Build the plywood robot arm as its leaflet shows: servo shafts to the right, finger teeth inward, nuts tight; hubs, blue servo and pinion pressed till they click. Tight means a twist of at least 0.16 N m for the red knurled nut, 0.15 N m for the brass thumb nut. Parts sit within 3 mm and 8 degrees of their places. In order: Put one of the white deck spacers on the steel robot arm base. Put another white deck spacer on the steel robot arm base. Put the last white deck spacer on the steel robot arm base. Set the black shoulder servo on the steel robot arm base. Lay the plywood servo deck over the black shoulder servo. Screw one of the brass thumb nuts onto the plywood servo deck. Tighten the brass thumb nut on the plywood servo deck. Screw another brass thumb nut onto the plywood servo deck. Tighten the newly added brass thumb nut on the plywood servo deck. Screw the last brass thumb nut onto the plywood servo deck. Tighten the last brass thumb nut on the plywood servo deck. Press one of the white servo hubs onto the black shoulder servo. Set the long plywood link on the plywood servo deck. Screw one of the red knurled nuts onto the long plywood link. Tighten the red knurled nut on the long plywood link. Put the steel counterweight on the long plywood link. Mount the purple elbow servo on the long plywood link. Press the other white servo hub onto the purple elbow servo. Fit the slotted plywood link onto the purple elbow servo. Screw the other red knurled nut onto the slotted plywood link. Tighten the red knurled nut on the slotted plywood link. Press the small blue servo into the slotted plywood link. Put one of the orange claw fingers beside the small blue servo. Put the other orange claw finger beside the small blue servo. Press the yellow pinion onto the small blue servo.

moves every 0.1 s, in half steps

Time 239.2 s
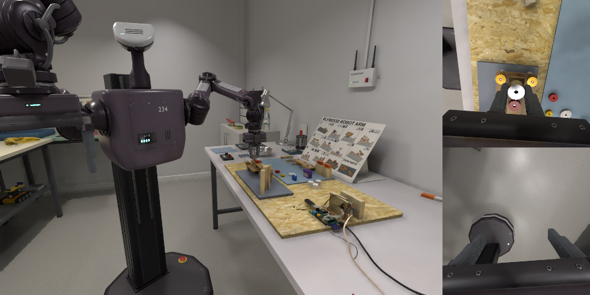C512 R431528330500600500426500433110e366456369 L542577519500600500598500521027e484479555

L498510501
L498510501
L498508501
L498506501
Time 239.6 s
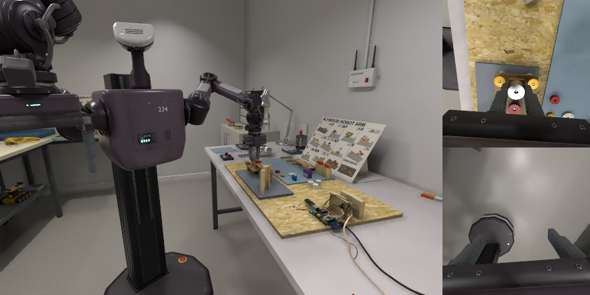C512 R431528330500600500426500433110e366456369 L543579519500600500598500521027e485480555

L498498501
hold
hold
hold
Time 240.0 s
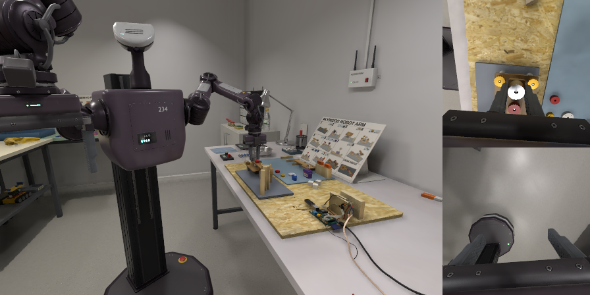C512 R431528330500600500426500433110e366456369 L543579519500600500598500521027e485480555

hold
hold
L498498501500500500510
hold
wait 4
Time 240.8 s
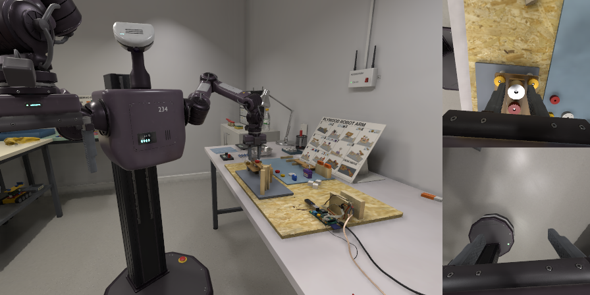C512 R431528330500600500426500433110e366456369 L543579519500600500598500521037e485480555

L498496501
L498480501
L502462499500500500496
L526456489
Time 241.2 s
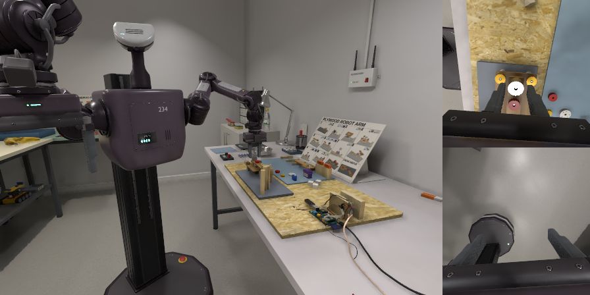C512 R431528330500600500426500433110e366456369 L543575518500600500598500521037e484479554

L551458477
L573472467e573486472
L584488461e584486463
L588498460e589492457
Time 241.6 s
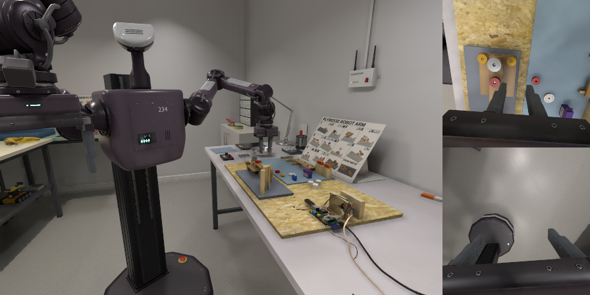C512 R431528330500600500426500433110e366456369 L558569512500600500598500521033e498477549

L588502462e586502456
L588504462e582504449
L588508460e579514448
L586512461
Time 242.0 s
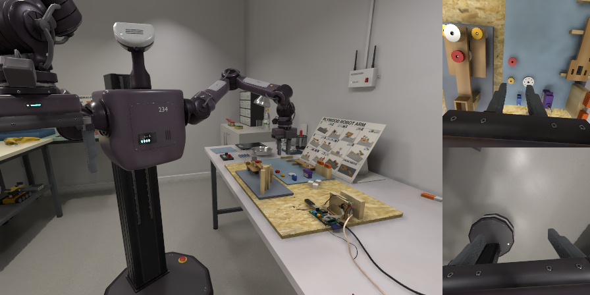C512 R431528330500600500426500433110e366457369 L578570503499600500598501521033e517478538

L582514462
L573516467
L566516472
L557514475
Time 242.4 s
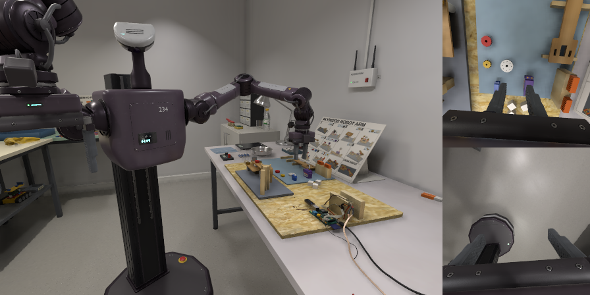C512 R431528330500600500426500433110e366456369 L596574496499600500598501521033e531485527

L544512480
L527506486499500498500
L511500494
hold
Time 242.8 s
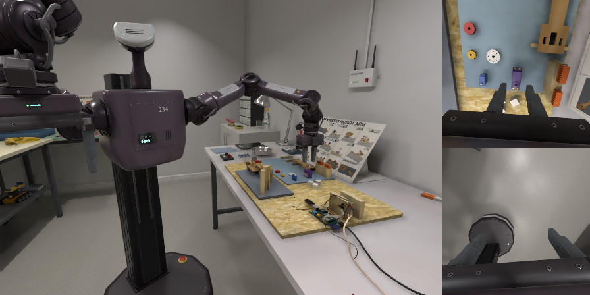C512 R431528330500600500426500433110e366457369 L603576493499600500598500521033e535485520

hold
hold
hold
L497516499
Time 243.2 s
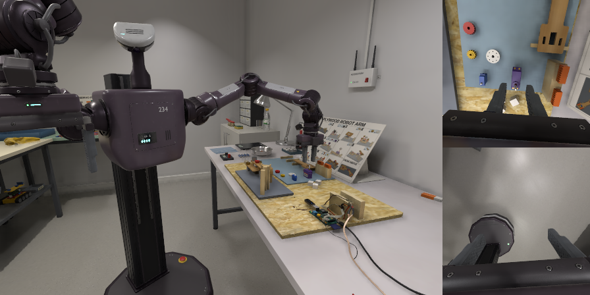C512 R431528330500600500426500433110e366456369 L603576493500600500598500521033e535485520

L497534499
L496544501
L497544503
L496536501
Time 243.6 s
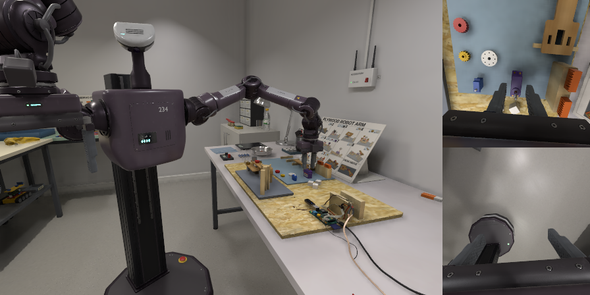C512 R431528330500600500426500433110e366456369 L603585493500600500598500521033e537489519

L497526499
L497512499
hold
hold
L496498501500500500467
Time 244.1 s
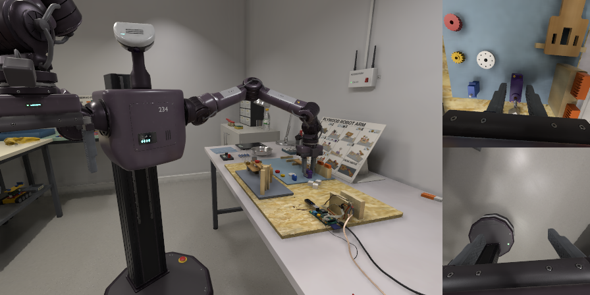C512 R431528330500600500426500433110e366456369 L603589493500600500598500521033e538490519

hold
hold
hold
hold
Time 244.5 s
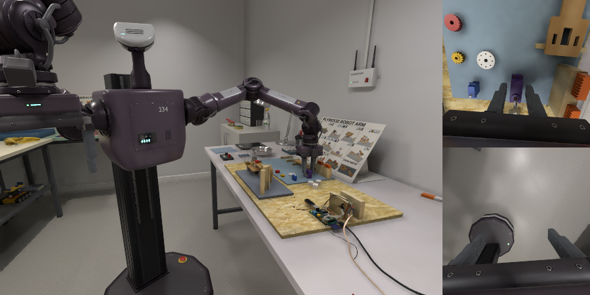C512 R431528330500600500426500433110e366456369 L603589493500600500598500521025e538490519

hold
hold
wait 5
L496496501
hold
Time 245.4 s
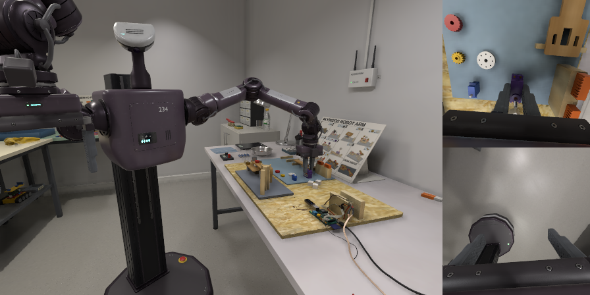C512 R431528330500600500426500433110e366456369 L603589493500600500598500521019e538490519

hold
L493478498
L486458497
L462446490
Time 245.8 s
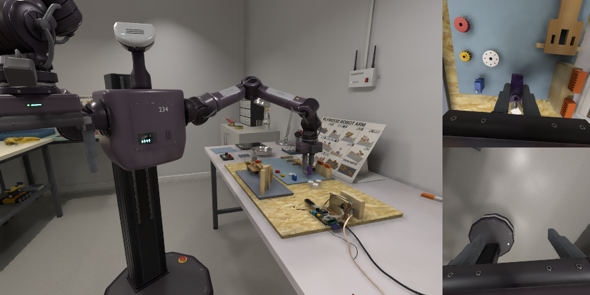C512 R431528330500600500426500433110e366456369 L601584492500600500598500521019e536489521

L438444486e468478541
L421446482e459464540
L412452481500500500500e455450529
L408458480e453450523
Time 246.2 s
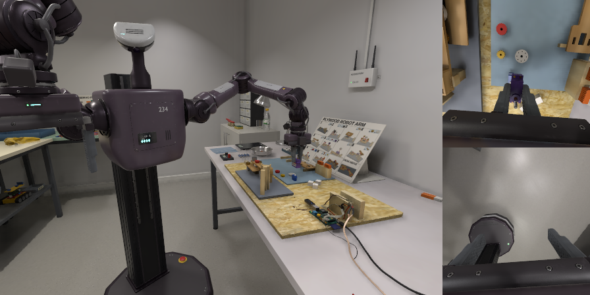C512 R431528330500600500426500433110e366456369 L584573488501600500598499521019e528482530

L406462481e456464525
L405468479e461478527
L405474479e465484526
L407484478e465476515
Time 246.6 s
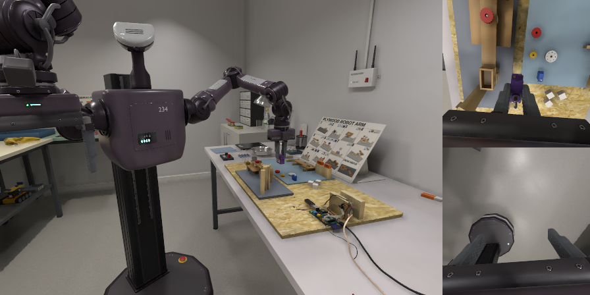C512 R431528330500600500426500433110e366456369 L564567482501600500598499521019e518476536

L412494479e468472505
L431504485e482484502
L454510491
L477508496
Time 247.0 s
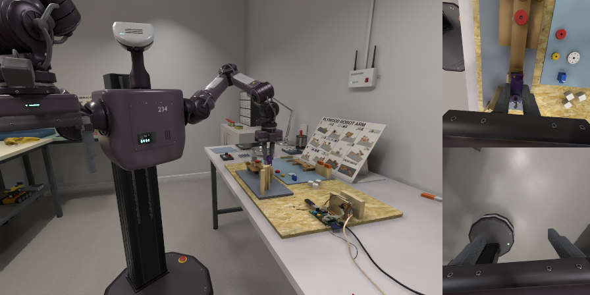C512 R431528330500600500426500433110e366456369 L551568479500600500598500521019e512472538

hold
hold
hold
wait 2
L499500503
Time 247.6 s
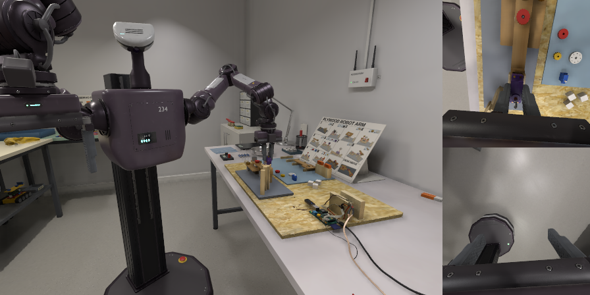C512 R431528330500600500426500433110e366456369 L551568479500600500598500521019e512472538

L501500502
hold
L498498501
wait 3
L496500501
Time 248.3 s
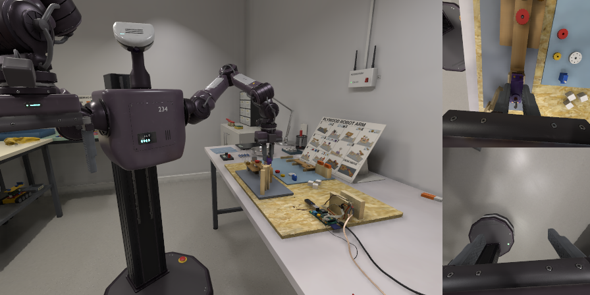C512 R431528330500600500426500433110e366456369 L551569479500600500598500521019e513472538

L496502501
L498504501500502500500
L498504501
L498502501
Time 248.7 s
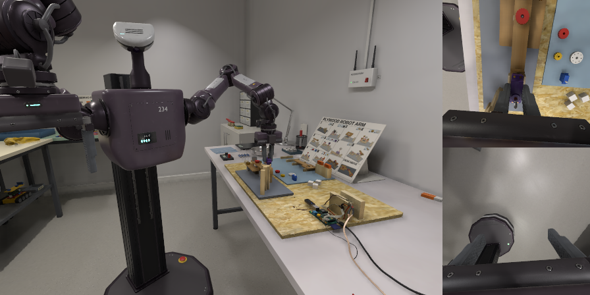C512 R431528330500600500426500433110e366456369 L551570479500600500598500520019e513473538

L498504501
L498508501
L498510501
L498510501
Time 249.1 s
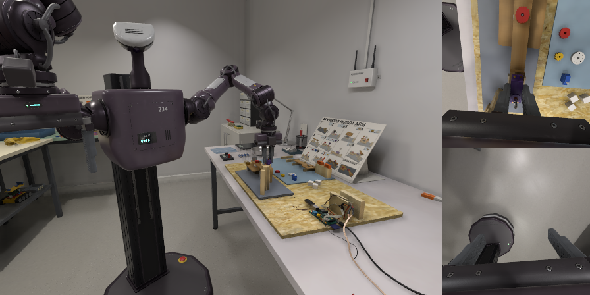C512 R431528330500600500426500433110e366456369 L551571479500600500598500520019e514473538

L496508501
L496508501
L496510501
L498510501
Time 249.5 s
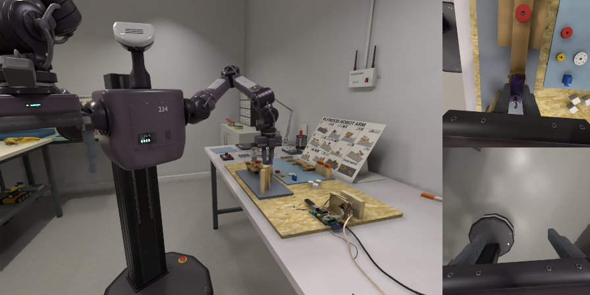C512 R431528330500600500426500433110e366456369 L551574479500600500598500521019e515474538

L498508501
L498498501
hold
hold
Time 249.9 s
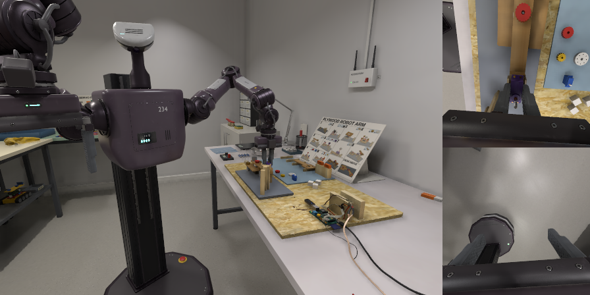C512 R431528330500600500426500433110e366456369 L551574479500600500598500520019e515475537

hold
hold
hold
L498498501500500500510
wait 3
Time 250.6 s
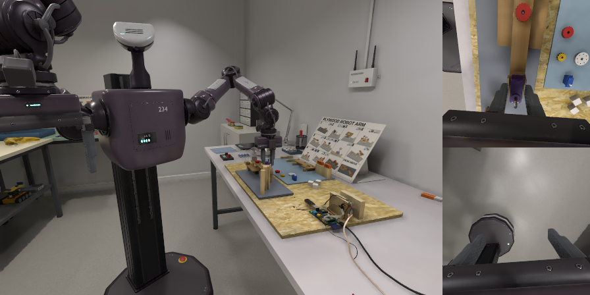C512 R431528330500600500426500433110e366456369 L551574479500600500598500520029e515475537

hold
L496486501
L496464501500500500514
L512446509
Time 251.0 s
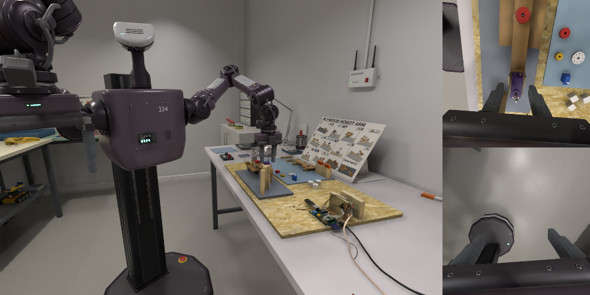C512 R431528330500600500426500433110e366456369 L551569479500600500598500520043e514473538

L531436521
L555454533
L576492545
L584526550500498500500
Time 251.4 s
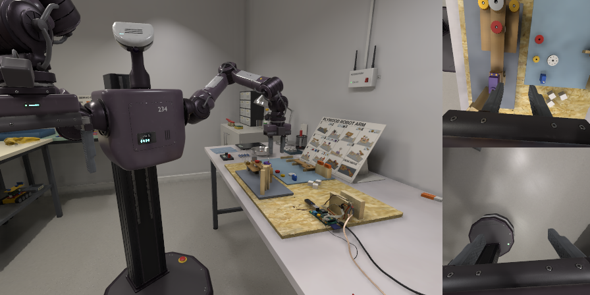C512 R431528330500600500426500433110e366456369 L565563487499600500598501521043e512470537

L584544550
L577554549
L571558544e544528480
L558552537
